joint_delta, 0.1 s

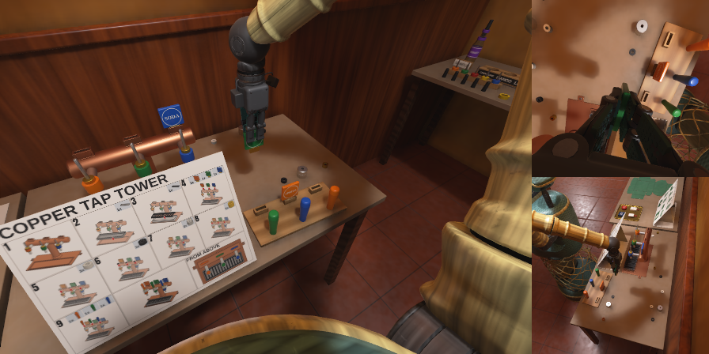R joints 156 24 19 115 -38 -53 -60, 655 -227 949, 2 -1 -100, -100 -6 -2, 9. Torso joints 469. Base. Camera 125 -33 1322, 66 -29 -69, -40 -92 0

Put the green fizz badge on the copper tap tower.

R486467538462530483511491 B500500500
